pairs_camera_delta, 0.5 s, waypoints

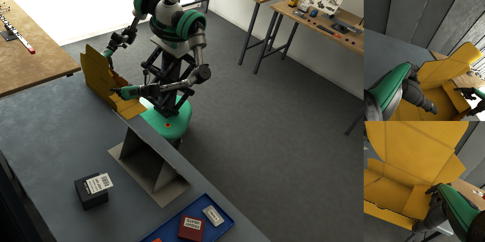R -478 -305 1929, -10 91 41, -69 24 -68, 65, tips 16 -8 123, 16 101 125, 6 44 75, -10 40 66, -21 39 59. L -345 -187 1725, -62 -26 74, 77 -36 52, 67, tips 15 12 123, 16 -97 126, 6 -43 74, -10 -40 66, -21 -39 60. Base. Camera 2059, 12 -71 -70

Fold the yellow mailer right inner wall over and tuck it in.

R: position x=-1 y=+2 z=+6 rotation rx=+1.3 ry=-0.1 rz=-1.8 grip=-15 thumb thumb_x=+0 thumb_y=+1 thumb_z=+0 index index_x=-1 index_y=-9 index_z=+2 middle middle_x=+0 middle_y=+0 middle_z=-1 ring ring_x=+0 ring_y=+0 ring_z=+0 little little_x=+0 little_y=+0 little_z=+0 | L: position x=+32 y=+27 z=-16 rotation rx=-0.9 ry=+0.6 rz=+0.5 grip=-2 thumb thumb_x=+0 thumb_y=+0 thumb_z=+0 index index_x=-1 index_y=+6 index_z=+1 middle middle_x=+0 middle_y=-2 middle_z=+2 ring ring_x=+0 ring_y=+0 ring_z=+0 little little_x=+0 little_y=+0 little_z=+1 | base forward=+0 left=+0 turn_left=+0.0
